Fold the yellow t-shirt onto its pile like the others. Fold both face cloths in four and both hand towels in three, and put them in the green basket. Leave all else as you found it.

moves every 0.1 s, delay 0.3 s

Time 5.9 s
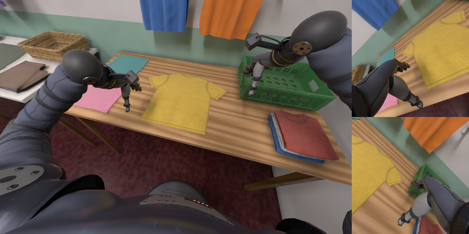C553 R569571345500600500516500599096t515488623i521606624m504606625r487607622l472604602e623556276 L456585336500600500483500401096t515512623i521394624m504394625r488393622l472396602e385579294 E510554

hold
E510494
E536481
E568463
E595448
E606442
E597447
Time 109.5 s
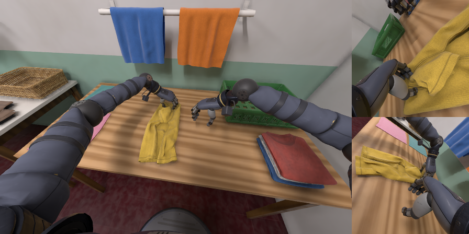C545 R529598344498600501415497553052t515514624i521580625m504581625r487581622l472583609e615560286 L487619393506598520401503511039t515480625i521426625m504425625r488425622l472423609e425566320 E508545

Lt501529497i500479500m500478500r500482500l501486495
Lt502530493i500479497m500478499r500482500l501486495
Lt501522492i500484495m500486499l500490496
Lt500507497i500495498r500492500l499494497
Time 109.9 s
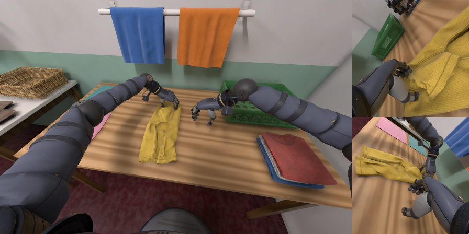C545 R529598344498600501415497553052t515514624i521580625m504581625r487581622l472583609e615560286 L488619393506598520401503511074t515500624i521409626m504411626r488411622l472410609e425567320 E508545

Lt499493503i500498499r500495500l499496498
Lt500488505i501500500
Lt501490504
Lt500495502i500498499
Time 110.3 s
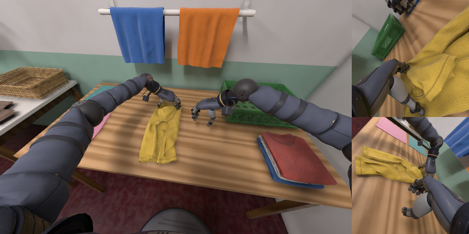C545 R529598344498600501415497553052t515514624i521580625m504581625r487581622l472583609e615560286 L488619393506598520401503511096t516524618i521394624m504394625r488395622l472398604e425567320 E508545

Lt501498501
Lt501499501
hold
Lt499499500
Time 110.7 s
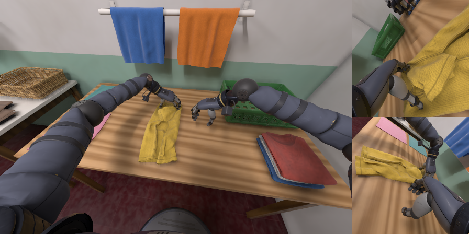C545 R529598344498600501415497553052t515514624i521580625m504581625r487581622l472583609e615560286 L488619393506598520401503511096t516513622i521397625m504393625r487393622l472395602e425567320 E508545

Lm500501500
R499500503501500500500 L500498500t499499500
R498500509502499499500m500499500l500499500 L500494500t499497501i500498499m500503500r500503500l500502501
R495501515504498498500 L500490500t499499501i500497499m500501500r500501500l500501500
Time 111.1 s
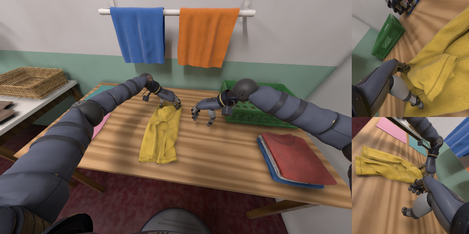C545 R529598344498600501415497553052t515514624i521580625m504581625r487581622l472583609e615560286 L488619393506598520401503511096t516512623i521398625m504393625r487393622l472395602e425567320 E508545

R493501521505497498500t500501500i500499500r500499500 L500487500t500498501i500498499m500502500r500502500l500502501e498490501
R492501524505496497500 L500486500t501500500i501496499m500500501r500500499l500500501
R492501525506496497500m500499500l500499500 L500486500t500499500i501497499m500501500l501502501
R491502524506497497500 L500488500l501500500
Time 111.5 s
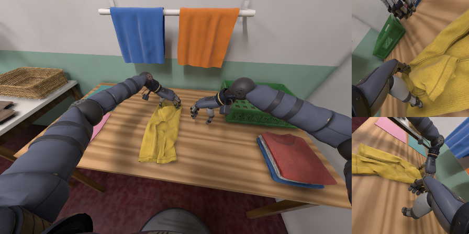C545 R527598349499600505414497551051t515514624i521580625m504580625r487581622l472582609e611560290 L488616393506598520401503511096t515511623i520399626m504396625r488395622l472397603e424564321 E508545

R491502524506497497500i500499500r500499500 L499491500t500498501i500501500r500501500l500501501
R490502524506496498500 L498493501t500497501i500503501m500503500r500503500
R490503523506496498500m500499500 L497495502501500500500t500497501m500502501r500502500
R489504523505497498500t500501500 L496496503502499500500t500497501r500506500l500502501
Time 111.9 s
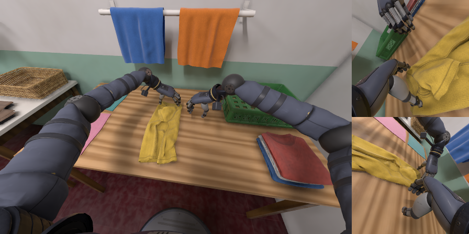C545 R523599361503599513411497546050t515514624i521579625m504579625r487580622l472581609e604561296 L488611393506598520401504511096t515510624i521396625m504397625r488395621l473399604e424562321 E508545

R488504523505497498500i500499500l500499500 L493496504503499500500t500494501i500503500m500501500r500506500l500504502
R487505522505497498500 L490497505503499500500t500497500m500503500l500501500
R487506522505497498500r500499500 L489498506502499499500t500497499i500504499m500504499r500505500l500502501
R488506522505497498500t500501500 L489498507502499499500t500499499m500504500r500506500
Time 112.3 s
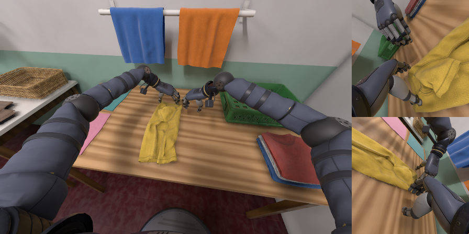C545 R518601371505598521409496540048t515515624i521578626m504578625r488579622l472581609e595562301 L486609394505597522401503511092t515506625i521400626m504399626r488400621l472400605e422561320 E508545

R488507522505497498500m500499500l500499500 L488498508502499500500t500497500i500504500m500505500l500506503
R488508522505496498500t500503500i500498500 L487498508503499500500t500495500i500505500m500511500r500506500l500508503
R488508521505496498500t500501500i500499500r500499500l500499500e477501508 L487499508503499500500t500494500i500506500m500506500r500505500l500504501
R489510520505497499500t500503500i500498500m500499500e479502506 L488503509503499500500t500489500i500512500m500511500r500507500l500508501
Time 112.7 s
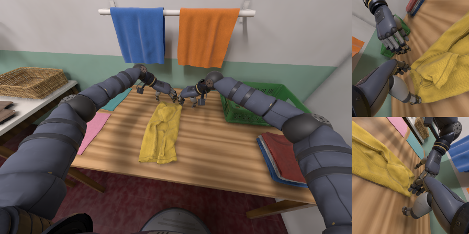C545 R513603382507596529407496536047t515516624i521578626m504578625r488578622l472580609e586563305 L481608397506596526401504509082t515502624i521405625m504403625r488408621l472403606e420561320 E508545

R491512520505496499500t499500500i500499500l500499500 L488507511504498500500t500489500i500512500m500506500r500506500l500507501
R493513517505497498500 L490509510504497500500t500489500i500512500m500512500r500505500l500507501
R495509512504498499500 L493508507t500497500i500505500m500505500r500505500l500506500
R497504506 L496505504501499500500t500498500i500503500m500505500r500505500
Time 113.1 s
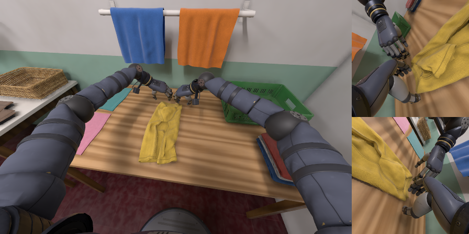C545 R508608391507593536405496530044t515518624i521576626m504577625r488578622l472579609e575565308 L475608401505595531400503508062t515492625i521415625m504415625r488415621l472413609e419562319 E508545

R499501501501499500500 Lt500497500m500502500r500505500l500503500
Lt500501500m500501500
Lt500496500i500503500m500502500
Rt500501500i500499500m500499500r500498500l500498500 Lt500500499i500501500m500501500l500501500
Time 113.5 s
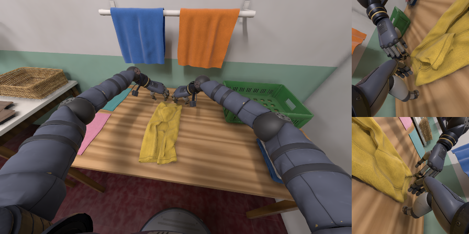C545 R505611396507592540404496527044t515517624i521576626m504577625r488577622l472579609e571567308 L473611404505594533400503505048t515486625i521423625m504422625r488421621l472420609e419564319 E508545

R501501501499500501500t500503500i500498500r500497500 L499501501499501499500t500495500i500502500m500502500r500502500l500503500
R501502503497498502500t501508499i500496499m500498500r500494500l500494500 L498502501498502498500t500498500m500501500r500506500l500506500
R501504504495496504500t500505500i500494500m500495500r500494500l500494500 L498505502496503497500t500494500i500504500m500502500r500507500l500506500
R502507505494494507500t500504500r500494500l500495500 L497507503494504496500t500497500i500504500m500504500r500503500l500503500
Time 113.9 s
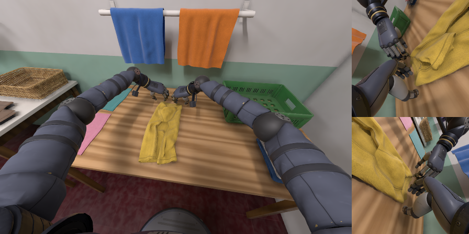C545 R506612396507591540404496526043t515518624i521575626m504576625r488576622l472578609e571567308 L472611404505594533400503505043t515483624i521425625m504424625r488423621l472422609e420564319 E508545

R502508504494494507500t500503500i500496500m500495500r500496500l500496500 L498509503494504496500t500495500i500505500m500505500r500504500l500504500
R501509502495496505500t500503500i500497500m500495500 L500509501496503497500t500496500i500505500m500505500
R500509500m500499500 L500508499497502498500t500496500m500505500
R500509499t500507498i500495499m500499499 L499508499t500497500m500501500
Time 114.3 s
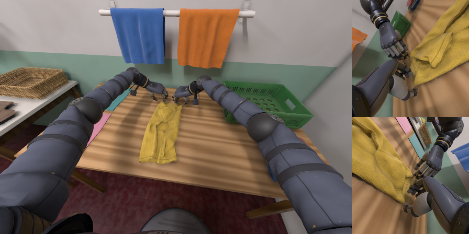C545 R506614398498594533403491520031t515524624i521569625m504571625r488569622l472571609e564569309 L471614405512596526401509510035t515478624i521429625m504428625r488430621l472428609e431564322 E508545

R501507499500500500500t500501500i500499500m500499500 L501507499t500492498i500504499m500502499r500505500l500505500
R500505500t500505499i500497499m500497500 L500507499t500497500i500502500m500501500
R499503500t500499500i500501500m500501500 Lt499501500i500499500r500499500l500499500
Rt500498501i500502501m500500501 L499501500
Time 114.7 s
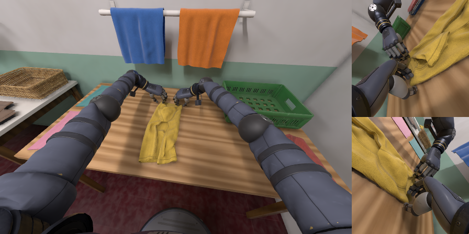C545 R506618398494595529402488518022t515529623i521565625m504568625r488568622l472569609e560570309 L472618405515596523402513512026t516474624i521434625m504432625r488433621l472431609e441564323 E508545

hold
Ri500501500m500499500
Rt500499500
hold
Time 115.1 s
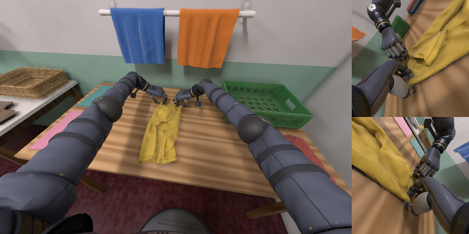C545 R506619398494595529402488518024t515528624i521566625m504568626r488568622l472569609e560570309 L471619405515596523401512512024t515473624i521434625m504433625r488433621l472431609e441564323 E508545

R500500500
R500501500 L501501500
R500502501 L501502500
R500503501
L500501500
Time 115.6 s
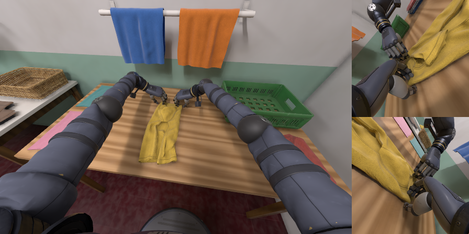C545 R506619398494595529402488518025t515527624i521566625m504567625r488568622l472569609e560570309 L472619405515596523401512512025t515473624i521434625m504433625r488433621l472431609e442564323 E508545

R500501500
hold
hold
L499501503503499501500e478507499
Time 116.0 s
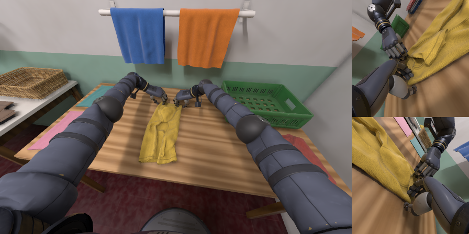C545 R506620398494595529402488518025t515527624i521566625m504567625r488568622l472569609e559570309 L472620405515596523401512512025t515473624i521434625m504433625r488433621l472431609e442564323 E508545

L500502502505498501500e454514492
R499500499 L499502498506498500500
L500502496506498500500
Re502496501 L501501498505498500500t501500500
hold
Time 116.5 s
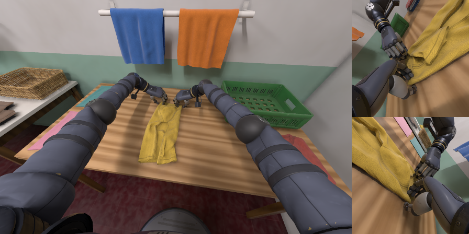C545 R506620398494595529402488518025t515527624i521566625m504567625r488568622l472569609e559570309 L472620405513595528401510511025t514473624i521433625m504433625r488433621l472431609e428568321 E508545

Li500499501
R500501500
hold
hold
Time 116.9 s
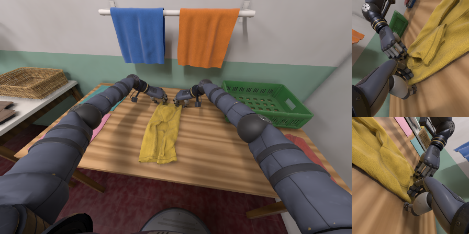C545 R506620398494595529402488518025t515527624i521566625m504567625r488568622l472569609e560569309 L472620405512593534401510509025t515473624i521434625m504433625r488433621l472431609e422569319 E508545

hold
R500502500 L500502500
R500502501
L500503501i501498500
Rt501500500r500495500l500495500 Li500501500r500504500l500504500
Rt501506499i500498500m500499500r500494500 Lt500495499i500504499m500502499r500507500l500507500
Rt501512497i500495499m500497499 Lt501489498i500508498m500503499
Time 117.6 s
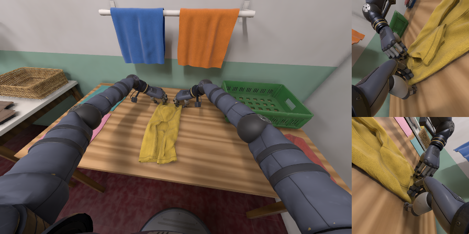C544 R506620398494595529402488518025t515527624i521566625m504567625r488568622l472569609e559569309 L472620405513593534401510509025t515473624i521434626m504433625r488433621l472431609e422570319 E508545

Rt502517496i500492498m500496499 Lt502484495i500510497m500504498
R499502500t501511497m500496499r500498500l501498500 L499503501t501487496m500504499r500502500
R500502500t500505499 Lt500494498l500501500
R501502501t500499501i500498500m500498500r500498500l500497500 Lt500500501i500503500r500502500l500502500
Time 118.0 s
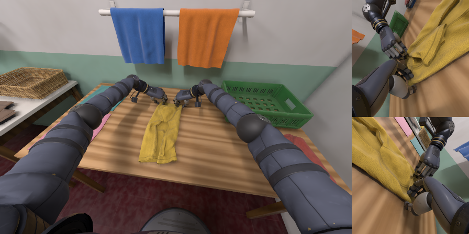C545 R506621398494595529402488518014t516535622i521564625m504565625r488562622l472565609e559569309 L472620405513593534401510509014t516466623i521438624m504436624r488439621l472437609e423570319 E508545

R500503501t500497501i500499500r500498500 Lt500503502i500502501m500500501
R500503501t500496502r500498500l500498500 Lt500505502i500501501r500502500l500502500
Rt500496502i500501501r500498500l500498500 Lm500500501r500502500l500502500
Rt500500501i500499500 L500504501i500501500m500501500r500503500l501503500
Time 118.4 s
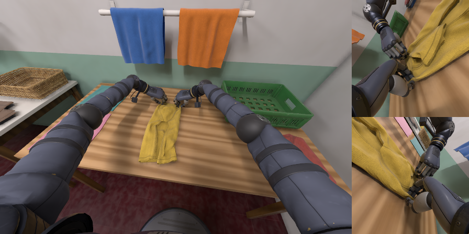C545 R506621398494595529402488518005t516541621i521560624m504562624r488560622l472562609e558570309 L472620405513593534401510509004t516459621i521441624m504439624r488441621l472439609e423570320 E508545

Rt500503499i500498500m500498500r500499500 Lt500502501
Rt501507498i500496500m500497500r500498500l500499500 L499503501t500498500i500502500m500502500
Rt501510496i500494498m500496499l500499500 Lt501492498i500505499m500503500
Ri500494498l500498500 Lt501488496i500507498m500504499
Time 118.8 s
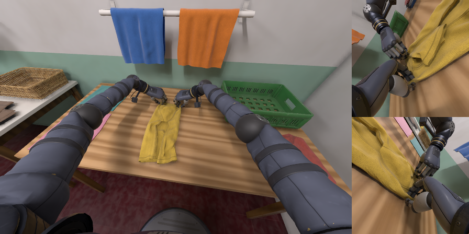C544 R505621398494595530402488518006t516539623i521559624m504561624r488558622l472560609e558570309 L472620405513593534401510509008t516464623i521442625m504439625r488444621l473442609e423570320 E508545

Rt501509497i500494498m500497499r500499499 Lt501489496i500508497r500501500l500501500
L499504501i500508497m500503499r500502500l500502500
Rr500499500
Ri500493498m500497499l500499500
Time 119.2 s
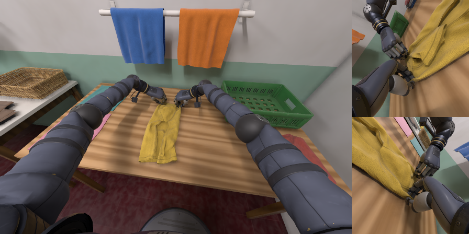C544 R505621398494595530402488518001t516542622i521558624m504558624r488555621l472557609e558570309 L472620405513593534401510509000t516458621i521443625m504443624r488446621l473444609e423570320 E508545

hold
Rr500499500 Lt501492497
R501503501
hold
Lm500502499
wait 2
R502496500 L499497499
R501489498 L499490498
R500479496501499499500i499493498m500496499 L499480496501500500500
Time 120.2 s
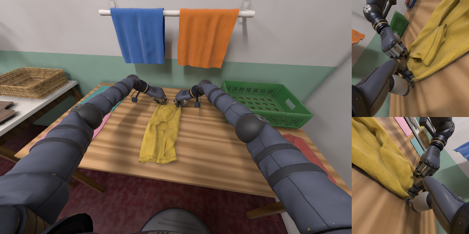C544 R505621398494595530402488518001t516542622i521558624m504558624r488554622l472557609e558569309 L472620405513593534401510509000t516458621i521443625m504443624r488447621l473445609e423570320 E508545

R499472493502499499500e522487500 L499472492502500500500
R500470490504498498500t501510496l500499500 L498470490504500501500
R499471488506497497500i500492498r500499500 L498471489506500501500
R498473488507497497500 L498472487507500500500
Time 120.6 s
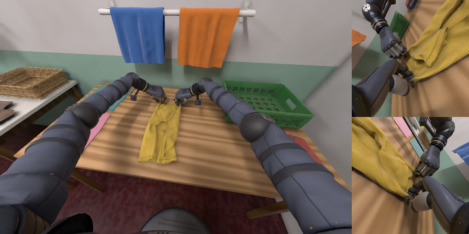C545 R506614397494595530402489517001t516542622i521558624m504558624r488554622l472557609e565566309 L472614403512593534401510509000t516458621i521443625m504443624r488447621l473445609e417567317 E508545

R498474486507498497500 L498473485507500500500e473489488
R498475484507498498500m501496499 L497475483507500500500e474487488
R498477482507498498500t500511496l500499500 L497477481507500500500e475491486
R498480480507498498500i499492497 L497478480507500500500
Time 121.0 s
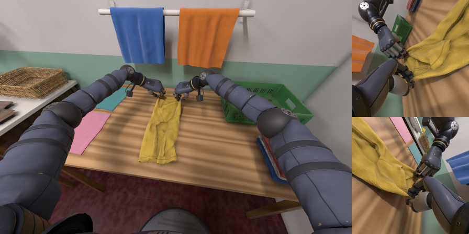C545 R505602392497592539401492513001t516541622i521557625m504558624r488553622l472556609e577561308 L471601398511590543401508510000t516458621i521443625m504443624r488447621l473445609e405563313 E508545

R497480478508498498500r500499500 L497479478506500500500
R497482475507499498500 L497481475506500500500
R498484474507499498500t500512495 L497483473507500500500
R498488473507499499500 L497487472507500500500
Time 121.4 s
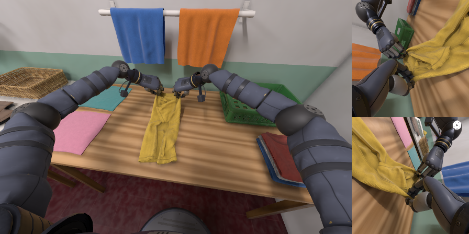C545 R504592384499587549401493509001t516541623i521557625m505557625r488553622l472555609e587556305 L470591390510584553401506510000t516458621i521443625m504443624r488447621l473445609e394559306 E508545

R497492473507499499500 L497491472507500499500
R496495473507499499500e515494492 L496494472506500499500
R496496473508499499500e513495491 L496496471506500500500e481496478
R497498472508499499500 L496498470507500500500e480495476
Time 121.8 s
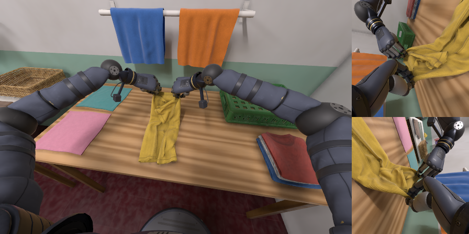C545 R503585373500581559400494507001t516541623i521557625m505557625r488552622l472555609e595553302 L469584379510578562401505510000t516458621i521443625m504443624r488447621l473445609e384558297 E508545

R497499472507499499500 L497498470506500499500
R498499478505499499500 L497499476504500499500
R499499486503500499500 L498500485503500500500
R499501494 L499501493
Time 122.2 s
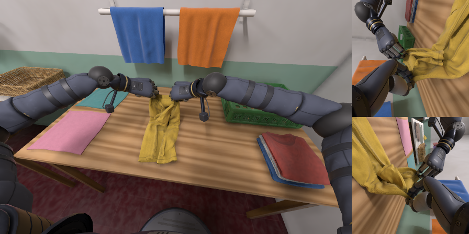C545 R502582361500573569400495505001t516541623i521557625m505557625r488552622l472555609e600551299 L467581366510571570401504511000t516458621i521443625m504443624r488447621l473445609e376555287 E508545

hold
R500500500
hold
hold
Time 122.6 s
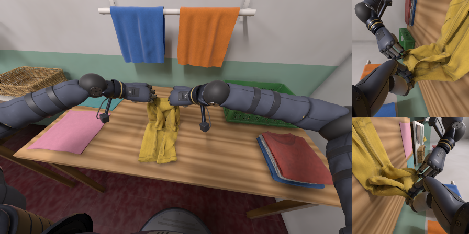C545 R502582356500570572400496505001t516541623i521557625m505557625r488552622l472555609e601552298 L466581360511568572401504511000t516458621i521443625m504443624r488447621l473445609e374555284 E508545

R500500500
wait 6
R500502497501500500500 L500502497501500500500e497496496
R500504495503500500500 L500504494503500500500
R500507492504499499500 L500507491504500500500
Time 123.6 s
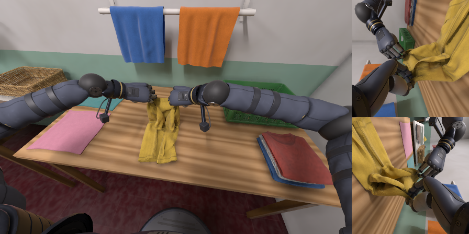C545 R502582356500570572400496505001t516541623i521557625m505557625r488552622l472555609e601552298 L466581360511569572401504511000t516458621i521443625m504443624r488447621l473445609e374555284 E508545

R499509490504499499500 L500510488504501500500
R499509489505500499500 L499510488505501500500
R499508490505500499500 L499509488505500499500
R500506492504500499500 L500507490504500499500
